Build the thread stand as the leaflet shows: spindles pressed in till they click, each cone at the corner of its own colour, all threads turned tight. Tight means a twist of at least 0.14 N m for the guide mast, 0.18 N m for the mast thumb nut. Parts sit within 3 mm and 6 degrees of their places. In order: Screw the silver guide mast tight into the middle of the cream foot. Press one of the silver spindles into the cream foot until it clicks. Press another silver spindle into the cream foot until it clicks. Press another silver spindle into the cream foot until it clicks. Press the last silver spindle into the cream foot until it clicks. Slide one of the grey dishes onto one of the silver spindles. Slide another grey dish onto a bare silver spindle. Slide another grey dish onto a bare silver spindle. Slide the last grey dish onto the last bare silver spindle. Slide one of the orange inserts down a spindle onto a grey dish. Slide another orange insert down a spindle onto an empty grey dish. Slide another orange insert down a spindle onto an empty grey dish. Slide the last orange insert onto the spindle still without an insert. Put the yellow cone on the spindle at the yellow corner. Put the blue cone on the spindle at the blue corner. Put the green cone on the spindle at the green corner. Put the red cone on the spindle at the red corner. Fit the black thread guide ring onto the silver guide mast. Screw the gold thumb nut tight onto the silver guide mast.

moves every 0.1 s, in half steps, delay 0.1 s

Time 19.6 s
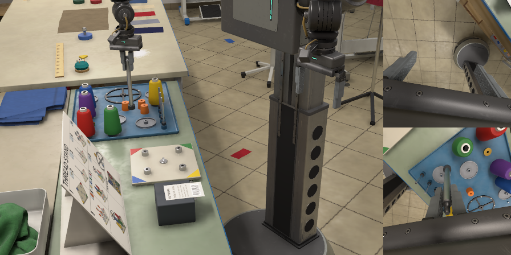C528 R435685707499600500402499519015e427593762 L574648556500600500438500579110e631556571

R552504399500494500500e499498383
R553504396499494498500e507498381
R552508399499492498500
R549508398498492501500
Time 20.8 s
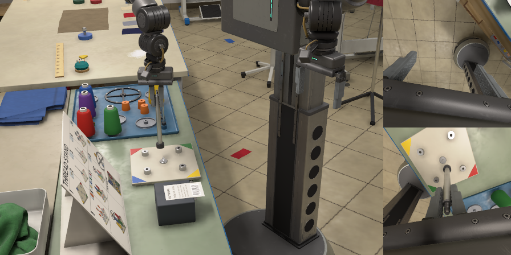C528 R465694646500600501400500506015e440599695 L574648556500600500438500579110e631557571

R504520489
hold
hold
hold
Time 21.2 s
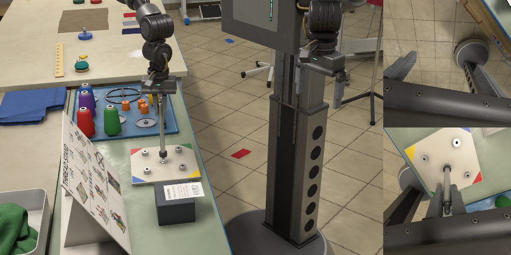C528 R466698642499600500400499505015e443602691 L574648556500600500438500579110e631557571

R500500500
R499504498
R499510498
R498514501
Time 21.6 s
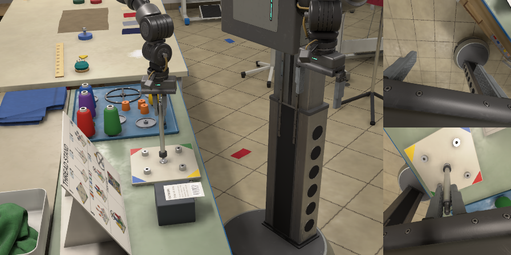C528 R466699642499600500400499505015e443602691 L575648556500600500438500579110e631557571

R499514503
R501512502
R500508500
R500506500500506500500
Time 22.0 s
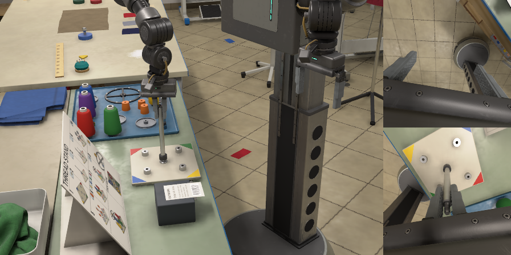C528 R466702642499600500400499505015e443605691 L574648556500600500438500579110e631557571

R501502502500540500500
R501502502500580500500
R501502502500602500500e497518503 Le499500498
R501502502500604500500e500500500
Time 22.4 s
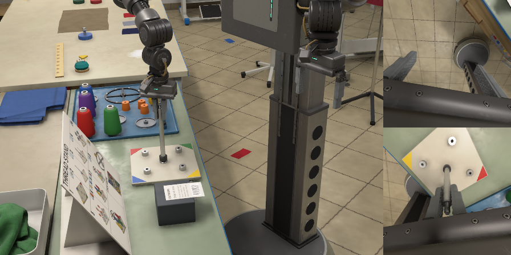C528 R466702642500600500405500532015e443607691 L574648556500600500438500579110e631557571

R503502501500604500500
R503502501500604500500e502496499
R503502501500604500500
R503502501500604500500e500504500
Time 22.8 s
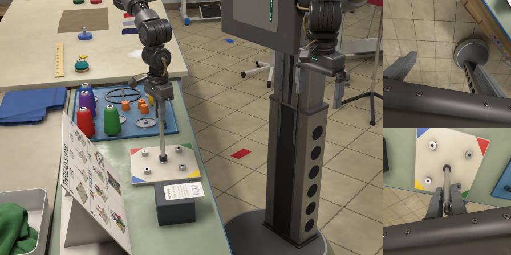C528 R466702642500600500452500588015e442607691 L574648556500600500438500579110e631557571

R503502501500606500500e500502500
R502502499500604500500
R502502499500604500500e499502498
R502502499500604500500e501498497
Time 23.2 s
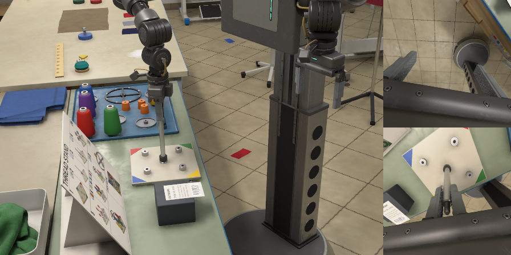C528 R466702642500600500524500597015e442608692 L574648556500600500438500579110e631557571

R502502499500604500500e499502498
R502502499499604498500e500500500 Le500502500
R502502499499606498500
R502502499500604500500e499510503
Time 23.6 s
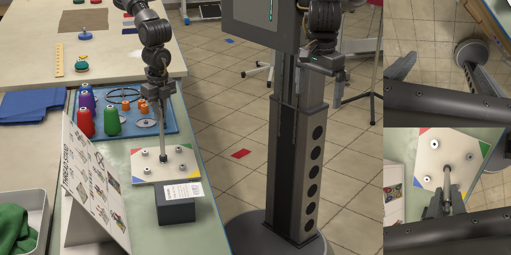C528 R466702642500600500578500563015e442608692 L574648556500600500438500579110e631557571

R502502499499604498500e500502500 Le502500499
R501502497499604498500
R501502497500606500500e499514503
R501502497500598500500
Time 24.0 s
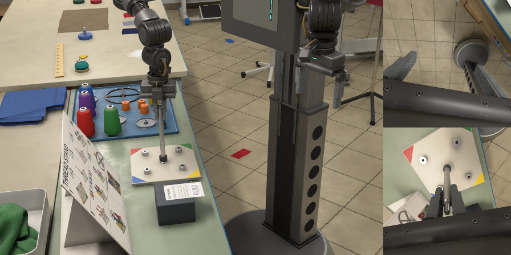C528 R466702642500600500599500484015e442608692 L574648556500600500438500579110e631557571

R501502497500564500500
hold
hold
hold
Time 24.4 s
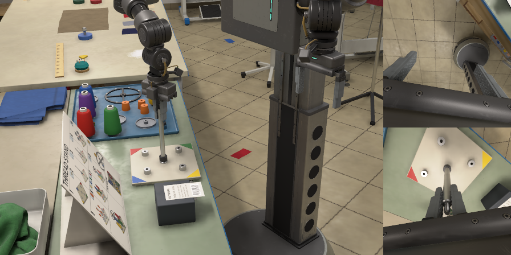C528 R466702642500600500581500441015e442611692 L574648556500600500438500579110e631557571

R500500500500500500500
hold
hold
hold
R500500500500500500511
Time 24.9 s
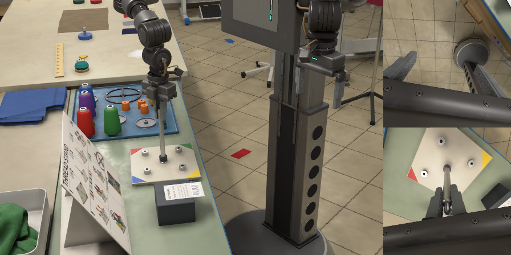C528 R466702642500600500581500441015e442611693 L574648556500600500438500579110e631557571

hold
hold
hold
R500500500500482500500
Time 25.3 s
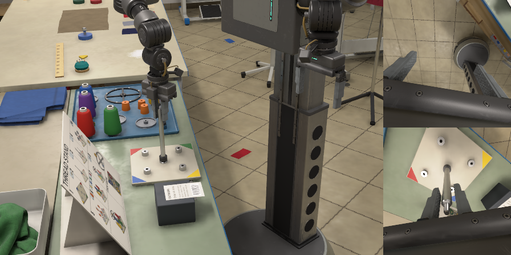C528 R466702642500600500581500441026e442611692 L574648556500600500438500579110e631557571

R500500500499440498500
R500502500499404498500
R500502500500388500500e505474491
R502500499500386500500
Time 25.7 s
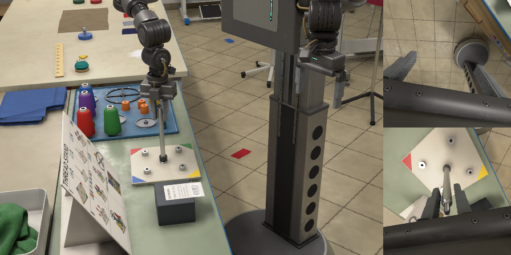C528 R466703642501600500599499484026e442610692 L574648556500600500438500579110e631557571

R500498500498386501500
R501500502500386500500
R498500501500386500500e510472489
R498500501500388500500
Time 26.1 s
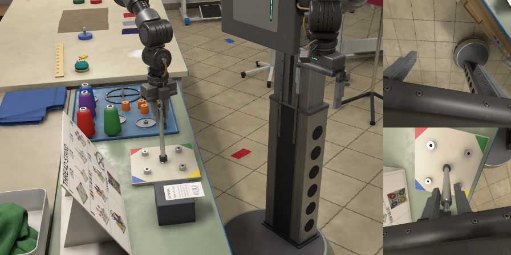C528 R466703642500600500579499561026e443605691 L575648556500600500438500579110e631557571

R500498500500388500500
R501498502500386500500e512474488
R500500500500386500500
R500500500500386500500
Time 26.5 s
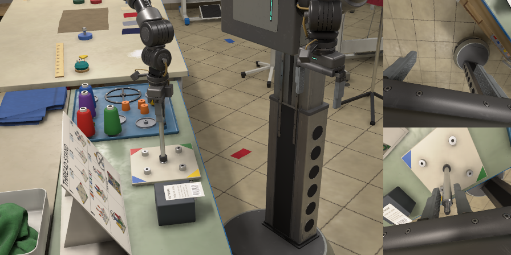C528 R466703642500600501510499600026e445599688 L574648556500600500438500579110e631557571

R500500500500388500500e516474486
R500498500500386500500
R500498500500386500500e507488495
R501500502499386498500e497500503
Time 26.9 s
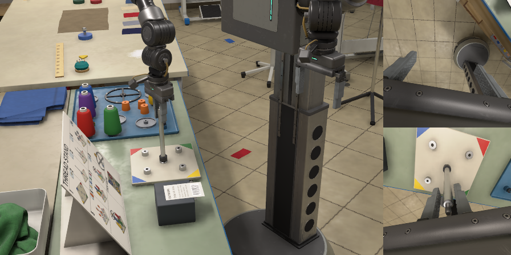C528 R466703642500600501435499576026e448594686 L574648556500600500438500579110e631557571

R499500503499384498500e497500503
R498500501500388500500e500498500
R500500500500388500500e500500500
R500500500500386500500e500500500
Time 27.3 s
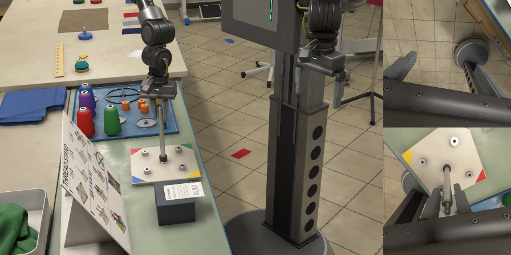C528 R466703642500600501400500505026e448593686 L574648556500600500438500579110e631557571

R500500500500386500500e500500500
R500500500500386500500e500498500
R500500500500386500500e500498500
R498500501500388500500e497500503
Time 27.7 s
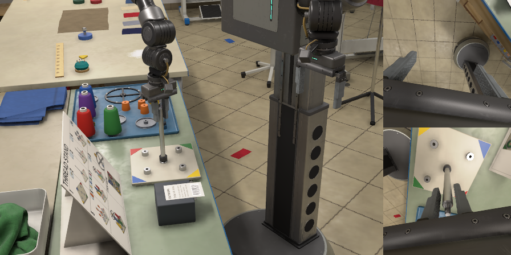C528 R466703642499600500428500431026e448593686 L575648556500600500438500579110e631557571

R500500500500386500500e500500500
R500500500500386500500
R500498500500386500500
R500498500500402500500
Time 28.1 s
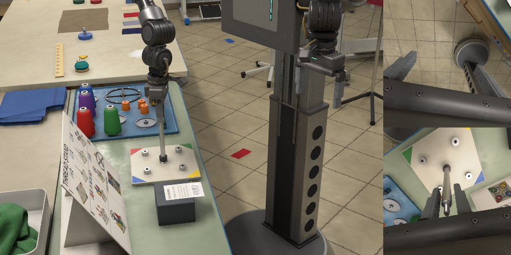C528 R466703642499600500500500400026e449592686 L574648556500600500438500579110e631557571

R502500499500444500500
hold
hold
R499500503500500500474
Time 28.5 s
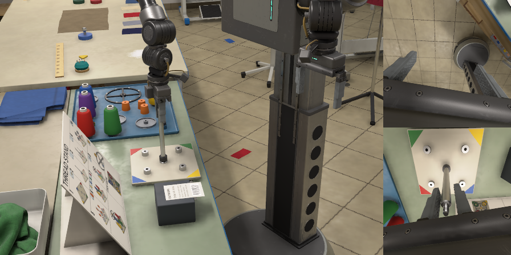C528 R466703642499600499535500406026e451590684 L575648556500600500438500579110e631557571

hold
hold
hold
R502500499499518498500
